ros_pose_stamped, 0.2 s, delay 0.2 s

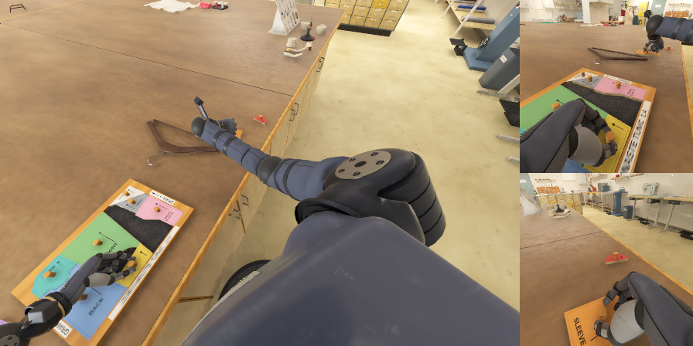R 685 -383 30, 57 -23 -79, -37 -93 0, 15, tips 15 25 124, 15 68 126, 6 43 74, -10 40 66, -22 40 59. L 407 175 33, -20 -55 -81, -93 36 -1, 5, tips 16 -33 125, 16 -62 125, 7 -45 66, -10 -41 59, -22 -40 54. Base. Camera 102 -50 594, 41 -39 -82, -69 -72 0
right_pose: {position: {x: 0.6849, y: -0.3827, z: 0.0297}, orientation: {x: 0.928, y: -0.178, z: 0.321, w: 0.061}}
right_gripper: {position: 0.0154}
right_thumb: {thumb_x: 0.0150, thumb_y: 0.0251, thumb_z: 0.1245}
right_index: {index_x: 0.0154, index_y: 0.0676, index_z: 0.1255}
right_middle: {middle_x: 0.0063, middle_y: 0.0432, middle_z: 0.0741}
right_ring: {ring_x: -0.0101, ring_y: 0.0402, ring_z: 0.0661}
right_little: {little_x: -0.0216, little_y: 0.0395, little_z: 0.0593}
left_pose: {position: {x: 0.4072, y: 0.1753, z: 0.0325}, orientation: {x: 0.538, y: -0.785, z: 0.180, w: 0.249}}
left_gripper: {position: 0.0049}
left_thumb: {thumb_x: 0.0162, thumb_y: -0.0335, thumb_z: 0.1246}
left_index: {index_x: 0.0158, index_y: -0.0620, index_z: 0.1253}
left_middle: {middle_x: 0.0069, middle_y: -0.0447, middle_z: 0.0664}
left_ring: {ring_x: -0.0099, ring_y: -0.0415, ring_z: 0.0592}
left_little: {little_x: -0.0217, little_y: -0.0403, little_z: 0.0538}
base: {forward: 0.0000, left: 0.0000, turn_left: 0.000}

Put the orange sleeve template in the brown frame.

right_pose: {position: {x: 0.6844, y: -0.3835, z: 0.0244}, orientation: {x: 0.928, y: -0.178, z: 0.321, w: 0.061}}
right_gripper: {position: 0.0036}
right_thumb: {thumb_x: 0.0151, thumb_y: 0.0331, thumb_z: 0.1246}
right_index: {index_x: 0.0154, index_y: 0.0584, index_z: 0.1256}
right_middle: {middle_x: 0.0063, middle_y: 0.0433, middle_z: 0.0742}
right_ring: {ring_x: -0.0101, ring_y: 0.0403, ring_z: 0.0657}
right_little: {little_x: -0.0213, little_y: 0.0394, little_z: 0.0587}
left_pose: {position: {x: 0.4082, y: 0.1789, z: 0.0538}, orientation: {x: 0.542, y: -0.782, z: 0.181, w: 0.249}}
left_gripper: {position: 0.0235}
left_thumb: {thumb_x: 0.0151, thumb_y: -0.0191, thumb_z: 0.1246}
left_index: {index_x: 0.0149, index_y: -0.0733, index_z: 0.1253}
left_middle: {middle_x: 0.0069, middle_y: -0.0427, middle_z: 0.0704}
left_ring: {ring_x: -0.0099, ring_y: -0.0404, ring_z: 0.0647}
left_little: {little_x: -0.0208, little_y: -0.0383, little_z: 0.0571}
